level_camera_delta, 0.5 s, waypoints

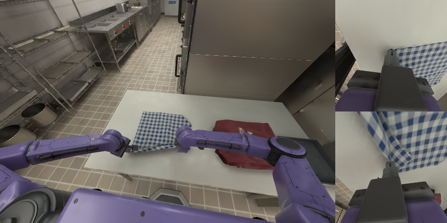R 84 650 270, 2 98 19, 13 -19 97, 2. L -236 647 250, 2 98 18, 36 -18 92, 2. Base. Head 8 50. Camera 691, 0 77 64, 100 0 0

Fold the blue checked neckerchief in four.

R498511475500500500503 L497515475499500501498 B500500500 E501501
